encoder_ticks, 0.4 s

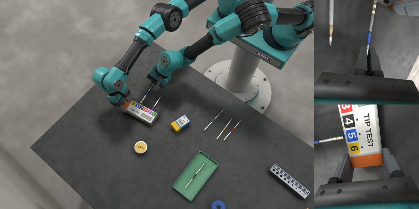R joints 1 69 34 7 80 -100, 827 -228 880, -6 45 -89, 99 14 0, 60. L joints -31 59 98 -89 16 124, 685 -189 883, 47 -25 -85, 12 -93 35, 4. Camera 1195 343 2210, -31 -31 -90, -62 78 -5
2058,2838,2435,2123,2963,915,60,1699,2717,3163,1030,2236,3457,4

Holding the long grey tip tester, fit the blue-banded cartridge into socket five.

2059,2839,2435,2123,2962,915,46,1702,2728,3132,1091,2236,3390,0
